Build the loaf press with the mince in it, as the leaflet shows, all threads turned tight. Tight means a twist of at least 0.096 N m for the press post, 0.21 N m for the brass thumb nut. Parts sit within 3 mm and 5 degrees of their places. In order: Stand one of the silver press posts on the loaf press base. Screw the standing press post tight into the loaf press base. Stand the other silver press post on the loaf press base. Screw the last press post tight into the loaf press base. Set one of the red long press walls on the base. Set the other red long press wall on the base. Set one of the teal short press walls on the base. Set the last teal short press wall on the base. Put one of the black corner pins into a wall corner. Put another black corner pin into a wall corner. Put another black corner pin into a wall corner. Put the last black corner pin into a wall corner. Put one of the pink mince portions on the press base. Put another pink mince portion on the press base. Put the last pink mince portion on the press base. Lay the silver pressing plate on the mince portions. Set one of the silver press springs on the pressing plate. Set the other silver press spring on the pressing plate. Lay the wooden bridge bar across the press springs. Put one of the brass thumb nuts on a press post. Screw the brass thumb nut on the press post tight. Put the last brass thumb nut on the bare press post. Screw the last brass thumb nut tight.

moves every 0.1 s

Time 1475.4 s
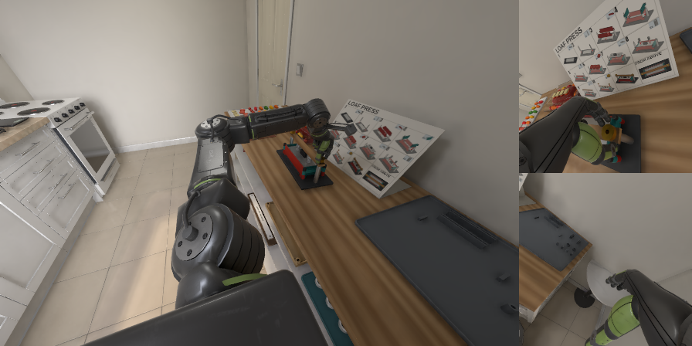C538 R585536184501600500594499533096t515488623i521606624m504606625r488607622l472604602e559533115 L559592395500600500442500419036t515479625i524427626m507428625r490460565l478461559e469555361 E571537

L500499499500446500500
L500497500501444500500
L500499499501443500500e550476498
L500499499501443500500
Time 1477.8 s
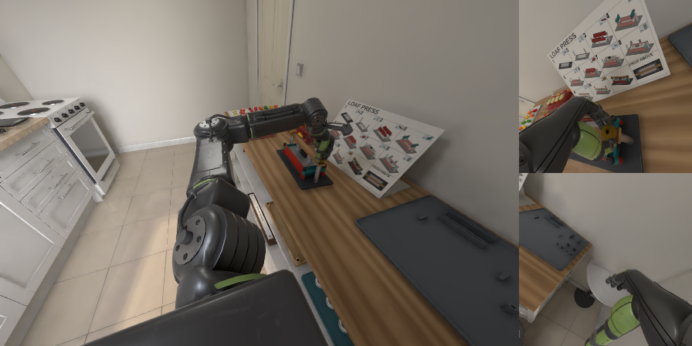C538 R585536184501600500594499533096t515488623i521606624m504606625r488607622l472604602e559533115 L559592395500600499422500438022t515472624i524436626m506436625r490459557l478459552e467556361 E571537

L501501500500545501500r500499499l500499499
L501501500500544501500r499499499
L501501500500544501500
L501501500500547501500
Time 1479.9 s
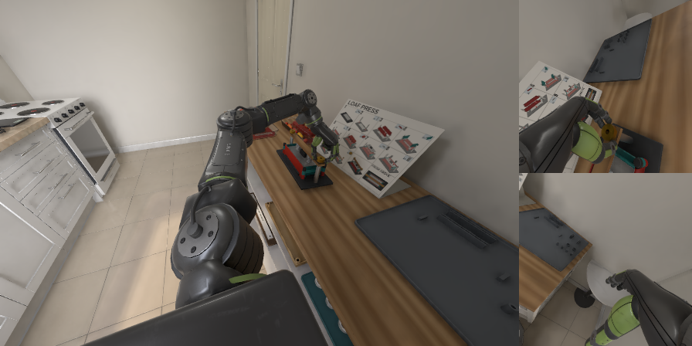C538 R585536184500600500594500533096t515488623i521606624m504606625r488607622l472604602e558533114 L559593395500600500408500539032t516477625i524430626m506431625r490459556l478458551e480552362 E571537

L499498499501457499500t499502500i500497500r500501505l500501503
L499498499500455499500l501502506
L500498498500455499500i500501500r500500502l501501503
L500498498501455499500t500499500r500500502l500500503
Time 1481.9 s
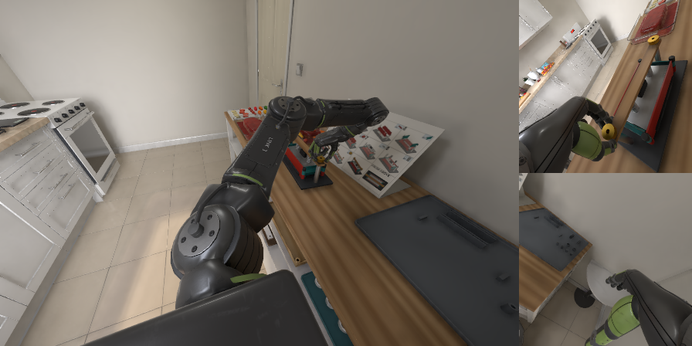C538 R585536184500600500594499533096t515488623i521606624m504606625r488607622l472604602e558533115 L558593394500600500593500462025t515474625i524433626m507435626r490460566l479461559e512541356 E571537

L499499500500533500500t501488497i499509498m499504497r500500497l500500498
L500499500500544500500t501486497
L500499500499549500500i499508498m500504498r500500497l501500497
L500499499499551500500r500500497
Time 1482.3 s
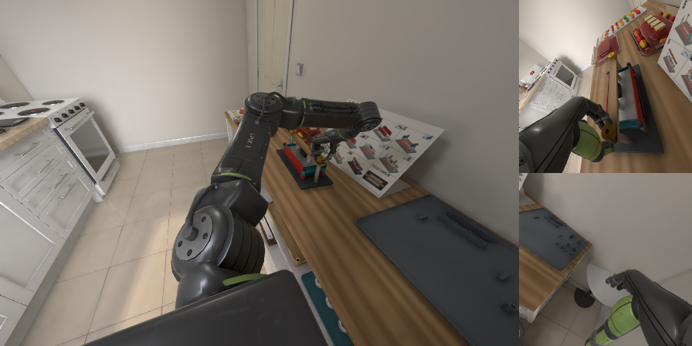C538 R585536184500600500594499533096t515488623i521606624m504606625r488607622l472604602e558533115 L558593394500600500555500417023t515472624i524434626m506435625r490460563l479461557e497540360 E571537

L500499499499551500500m500505499l501499498
L500499500500551500500t500487497i499509498r500500497l500500498
L500499500500550500500m500506498l500500498
L500499500500550500500t501486496r500499497l500500498
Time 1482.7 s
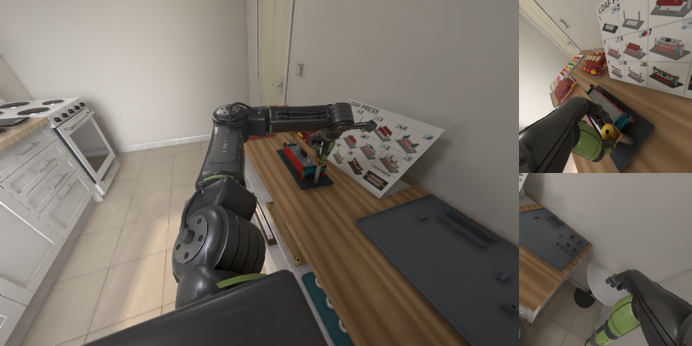C538 R585536184501600500594499533096t515488623i521606624m504606625r488607622l472604602e559533115 L559592395500600500483500401022t515473624i524435626m506435625r490460560l479460554e478549362 E571537

L501500499500550500500l500499498
L501500499500550501500t501485496r500499498l500499498
L501500500500548501500i498508497r500499498l500499498
L501500500499547500500t501484495i498509497
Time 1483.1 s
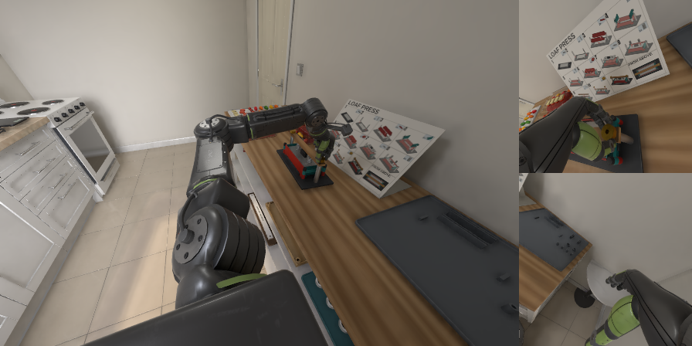C538 R585536184501600500594499533096t515488623i521606624m504606625r488607622l472604602e559533115 L559592395500600500421500438022t515473624i524435626m506436625r490459557l478459552e467556360 E571537

L501500500500545500500t501482495m500506498r500499499l500499499
L501501500500544500500r499499499
L500501500500545501500r499498499
L500501499500547501500t501483495
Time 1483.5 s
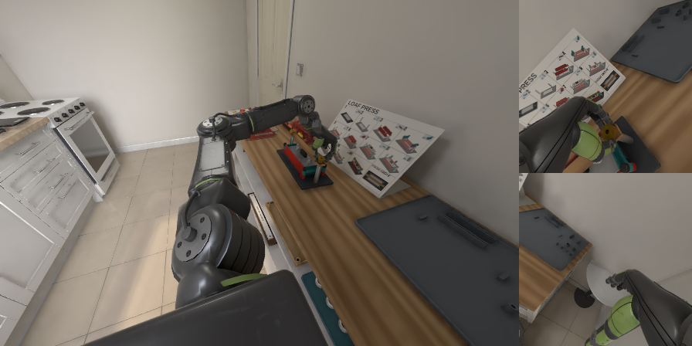C538 R585536184501600500594499533096t515488623i521606624m504606625r488607622l472604602e559533115 L559592395500600500400500500022t515472624i524435626m506436625r490457556l478458551e471554361 E571537

L501501499500548501500
L501501499500543501500
L501500498500534501500e540489500
L500500498500520501500
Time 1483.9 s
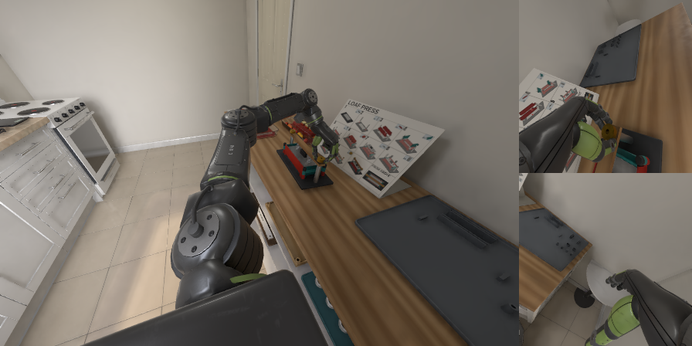C538 R585536184501600500594499533096t515488623i521606624m504606625r488607622l472604602e559533115 L559592395501600500418501557022t516473624i524435626m506436625r490457556l478458551e487550362 E571537

hold
hold
Lt499482495m500505498
Lt499487496i499507498m500504498
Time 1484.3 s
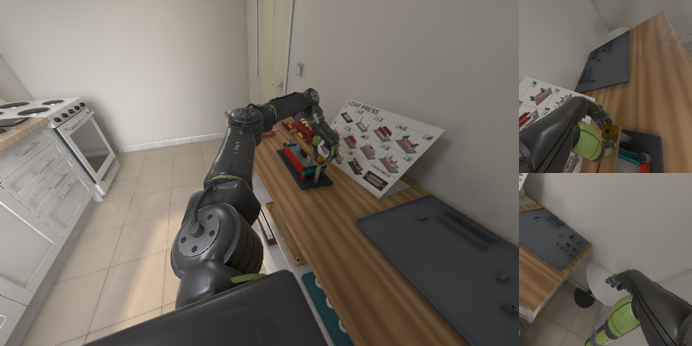C538 R585536184501600500594499533096t515488623i521606624m504606625r488607622l472604602e559533115 L559593395501600500422501562022t516473624i524435626m506436625r490457556l478458551e489549362 E571537

L500500499500499501500t500495499i500502499m500501499
L500500499500498501500t500501500i500499500m500499500
L500499499500496500500t500503500i500497500m500497500
L500499499500494500500t500505500i500495500m500495500
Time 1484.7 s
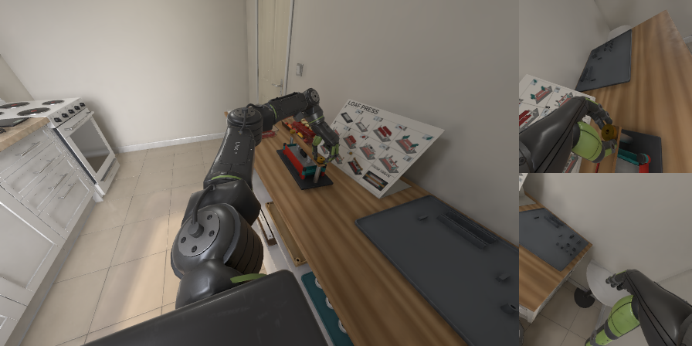C538 R585536184501600500594499533096t515488623i521606624m504606625r488607622l472604602e559533115 L559593395500600500420500560026t516475624i524434626m506435625r490457556l478458551e488549362 E571537

L500499499500484500500t500506500i499493500m500493501r500502504l501502502
L499499500500472500500t500504500i499495500r500501503l500501503
L498499500501462499500t499501500r500502507l501502506
L499498499501456499500r500500504
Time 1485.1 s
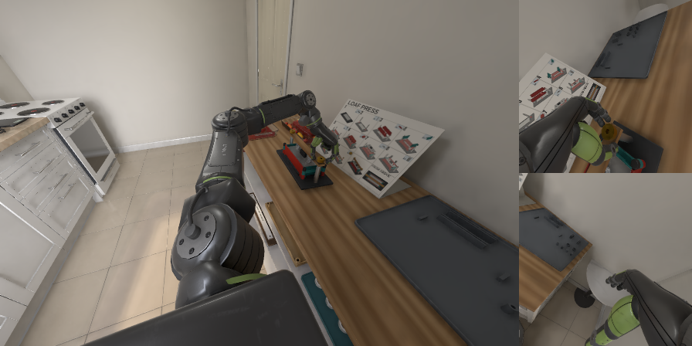C538 R585536184500600500594500533096t515488623i521606624m504606625r488607622l472604602e558533115 L559593395499600500404499526037t516480624i524427626m506428626r490458560l478460554e476552362 E571537

L500497498501454499500r500501503l500500502
L500497498500455499500t500499500i500501500r500500502l500500502
L500498498500456499500r500500502
L500499499501455499500r500500502
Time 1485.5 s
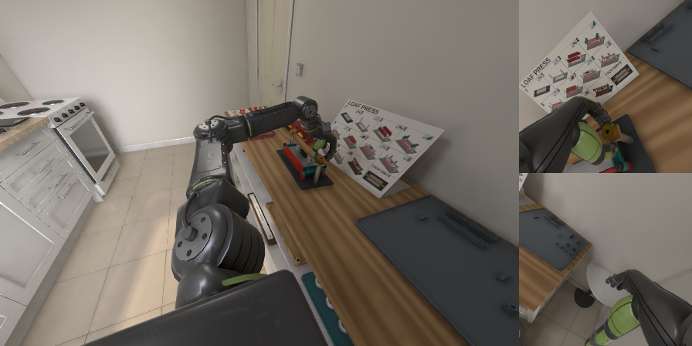C538 R585536184501600500594499533096t515488623i521606624m504606625r488607622l472604602e559533115 L559593395500600500408500460036t515479624i523428625m506428626r490459564l478461558e467557360 E571537

L500499499501453500500r500500502l501500501
L500499499500451500500l501500501
L501498499500448499500r500501501e526482503
L500498500501446500500
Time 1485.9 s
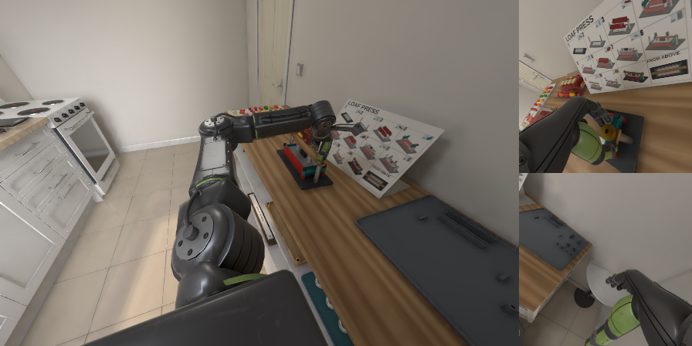C538 R585536184501600500594499533096t515488623i521606624m504606625r488607622l472604602e559533115 L559593394500600499458499409036t515479624i523428625m506428626r490459566l479461559e472553361 E571537

L500497500501444500500
L500499499500444500500e549476498
L500499499500443500500
L499498499501443501500
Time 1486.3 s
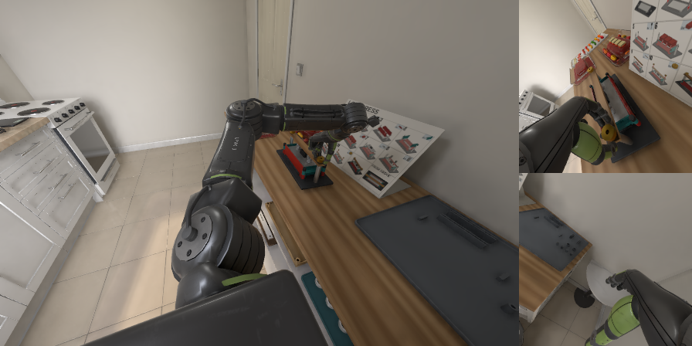C538 R585536184501600500594499533096t515488623i521606624m504606625r488607622l472604602e558533115 L559592395501600500538500407036t515479624i523428625m506428626r490460566l479461559e491544361 E571537

L499500498500443501500t500499500i500501500m500502500
L500499498500450500500t500495500i500505500m500505500e546496488
L499499499500459500500i500505500m500505500e537493487
L499498499501474500500t500495500i500505500m500506500
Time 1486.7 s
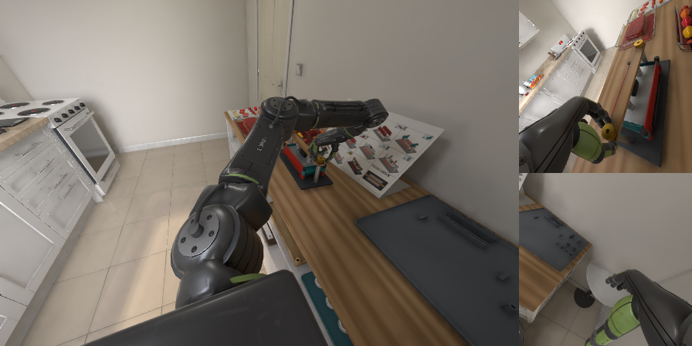C538 R585536184501600500594499533096t515488623i521606624m504606625r488607622l472604602e558533115 L558593394500600500590500457028t515475624i523432626m506432626r490460566l479461559e510541356 E571537

Lt500495500i500505500m500506500
L499499499500507500500i500501500m501506500
L499499500499521500500t500496499i500503499m500502499e483493504
L499499500499534500500t500489497i499506498m500504497r500500498l500500498
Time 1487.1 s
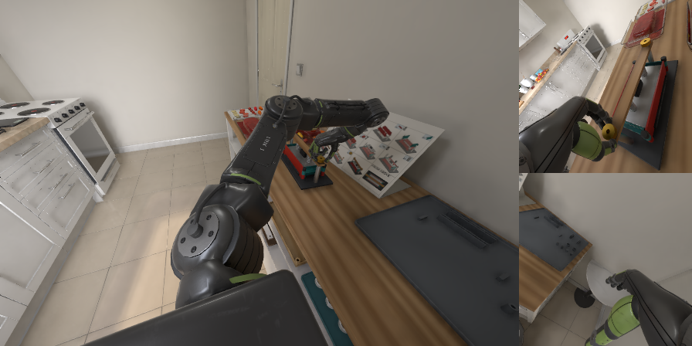C538 R585536184501600500594499533096t515488623i521606624m504606625r488607622l472604602e558533115 L559593394499600500591501458024t516474625i524433626m506435626r490460566l479461559e510540356 E571537

L499499500500544500500t500487496i499507498m500505497r500500497
L500499500500549500500t500488497r500500497l501500497
L500499500499550500500t501488497i499507498m500507498r500500497
L500499500499551500500t501487496i499508498r500500497l501499498
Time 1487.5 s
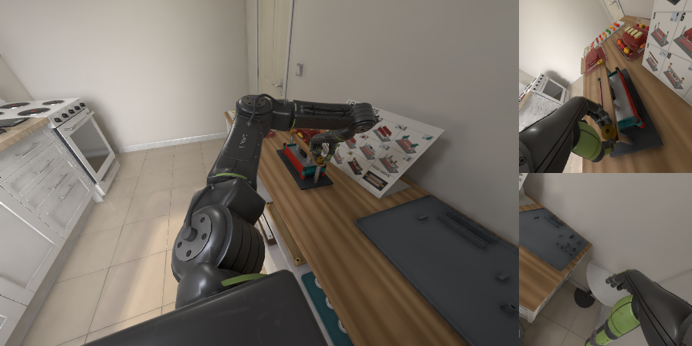C538 R585536184500600500594499533096t515488623i521606624m504606625r488607622l472604602e558533115 L559593394500600500537500407023t515472624i524434625m506435625r490460562l479461556e492542361 E571537

L500499500500551500500t501486496r500500497l500500498
L500499500500550500500m500507497r500500497l500500498
L501499500499550500500t502485496l500500498
L501500499499550500500m500507497r500499497l500499498
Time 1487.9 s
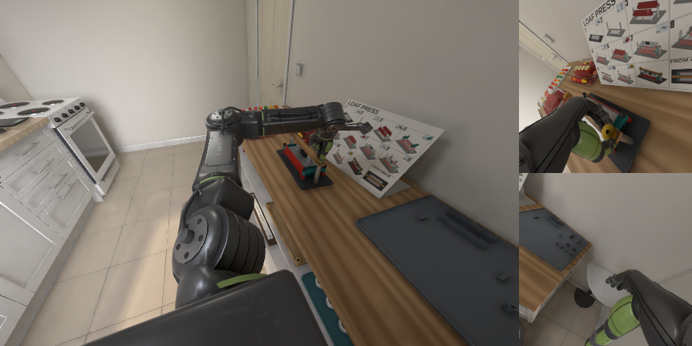C538 R585536184501600500594499533096t515488623i521606624m504606625r488607622l472604602e559533115 L559593395500600499464499407022t515473624i524435625m506436625r490460559l479460554e474552361 E571537

L501500499500549500500t502484496l500499498
L501500499500548500500
L501500499500547501500t502483495i499508498m500508497r500499499l500499499
L501501500500545501500t502482495l500499499
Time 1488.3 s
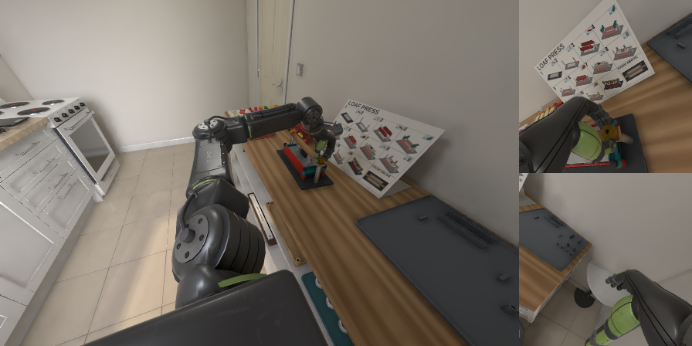C538 R585536184501600500594499533096t515488623i521606624m504606625r488607622l472604602e559533115 L559593395500600499411500454022t515473624i524435625m506436625r490459557l478459552e467557360 E571537

L501501499500544500500r500499499
L500500499500545500500r500499499
L500501499500547501500
L501501499500548501500
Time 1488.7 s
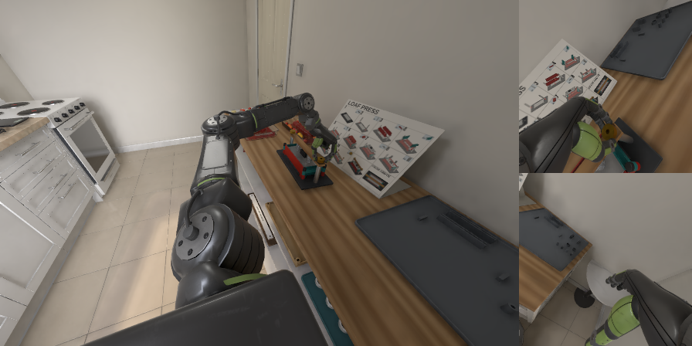C538 R585536184501600500594499533096t515488623i521606624m504606625r488607622l472604602e559533115 L559593395500600500402500518022t516473624i524435625m506436625r490458556l478458551e474553362 E571537

L501501498500543501500
L501501498500534501500
L500500498500520501500
hold
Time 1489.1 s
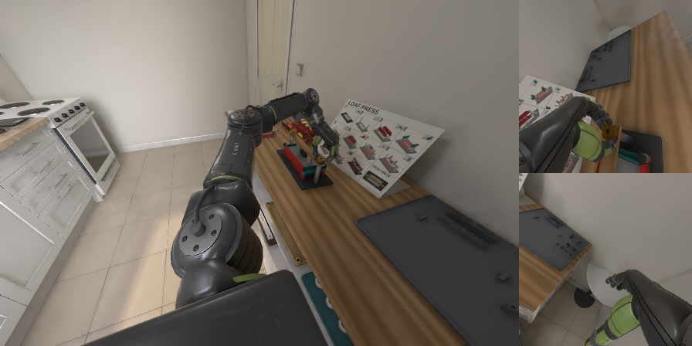C538 R585536184501600500594499533096t515488623i521606624m504606625r488607622l472604602e559533115 L559592395501600500422501563022t516473624i524435625m506436625r490458556l478458551e489550362 E571537

hold
hold
L500501499500499501500t500491498i499504499m500503499
L500500499500498501500t501500500i500500501m500501500e498497499
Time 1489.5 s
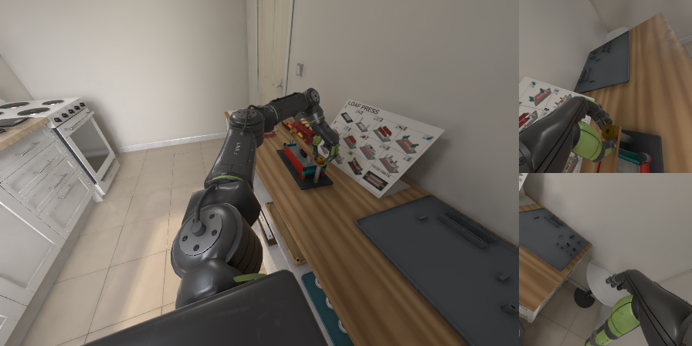C538 R585536184501600500594499533096t515488623i521606624m504606625r488607622l472604602e559533115 L560593395500600500422500563023t516473624i524435625m506436625r490458556l478458551e490550362 E571537

L499500499500496500500t500502500i500498500m500498500e494496500
L499501499500493500500t500504500i500496500m500496500e489500500
L499500499500483500500t500505500i500493499m500492500r500501502l500501501
L499499499501472500500t499504500m500492500r500503503l501503503
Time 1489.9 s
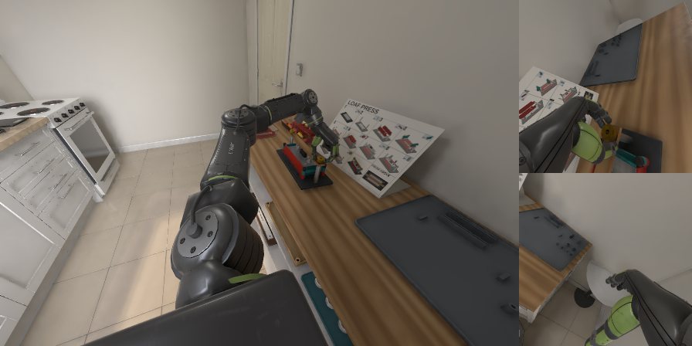C538 R585536184500600500594500533096t515488623i521606624m504606625r488607622l472604602e558533115 L559593394500600500412500547033t516478625i524430625m506430625r490459557l478459552e484550362 E571537

L499498499501462500500t499502500m500496500r500501506l501502505
L499498499501456499500t499500500r500501504l500501503
L500497499501454498500r500500503l500500502
L500497499500455499500r500500502l500500502
